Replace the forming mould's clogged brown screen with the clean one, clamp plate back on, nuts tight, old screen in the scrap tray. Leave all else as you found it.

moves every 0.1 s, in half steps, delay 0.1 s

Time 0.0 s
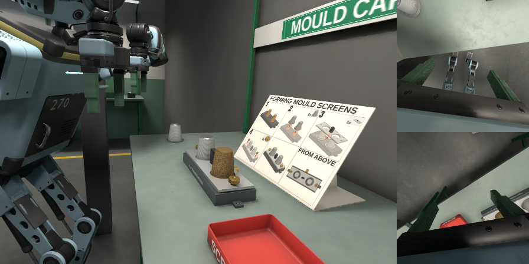C513 R449517374500600500506500600110e381454339 L437515482499600500494500400110e442471559

hold
B501499501
B503495504
B506490509
B510485513
B513481517
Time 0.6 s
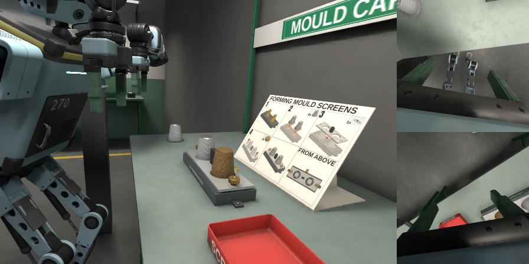C513 R452516374500600500504501600110e386454336 L439515481499600500496500400110e442471557

B515477521
B517474524
B520470527
B522468530
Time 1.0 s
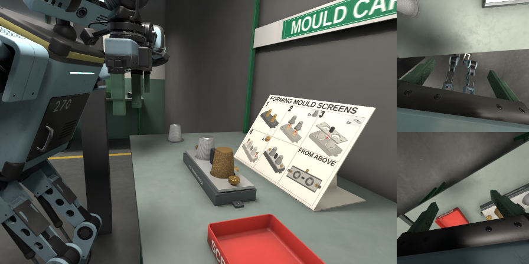C513 R464516370500600499498501600110e403454327 L444515477499600500502500400110e442471552

B523466531
B524465532
B524464533
B524464533
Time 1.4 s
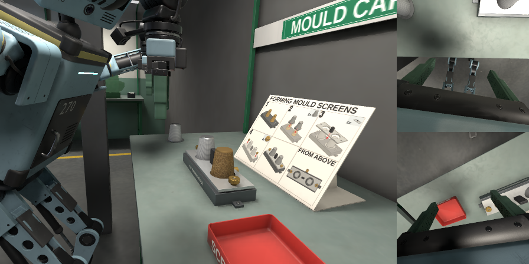C513 R484516366500600500488500599110e426454318 L453515470499600500512500401110e444471545

B524464533
B524465532
B522467530
B520470527
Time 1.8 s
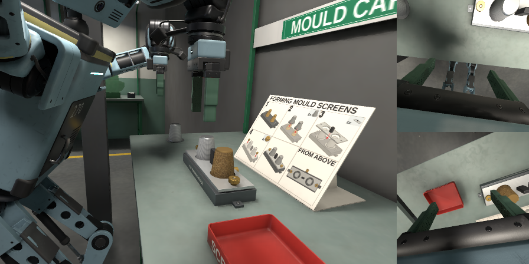C513 R503517364500600500478500598110e451454311 L463515465499600500522500402110e446471539

B518473525
B516476522
B513480518
B510485514
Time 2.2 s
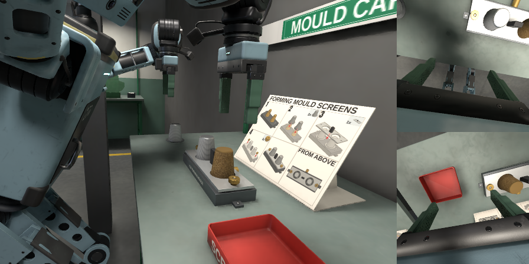C513 R519517364500600500471500596110e468454307 L471515461499600500529500404110e448471534

B508489510
B504494506
hold
hold
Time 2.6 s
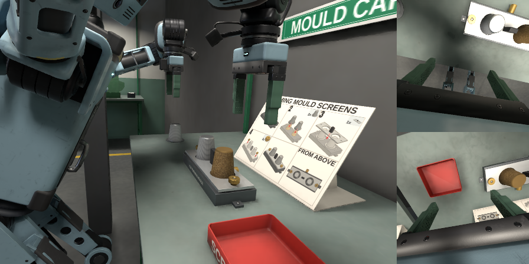C513 R523517364500600500469500595110e473454306 L473515460499600500531500405110e448471533

hold
E512508
E531522
E545533
